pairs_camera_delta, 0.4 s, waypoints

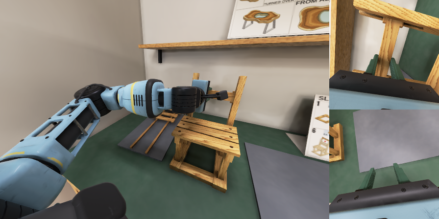R 375 257 121, 25 51 82, 89 21 -41, 52. L 185 -67 471, 63 -18 76, -8 95 30, 33. Base. Head 43 26. Camera 434, 0 -90 -44

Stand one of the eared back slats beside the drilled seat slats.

R: position x=+0 y=+0 z=+0 | L: position x=-2 y=+42 z=+13 grip=-33 | base forward=+0 left=+0 turn_left=+0.0 | head pan=-0.1 tilt=+0.0
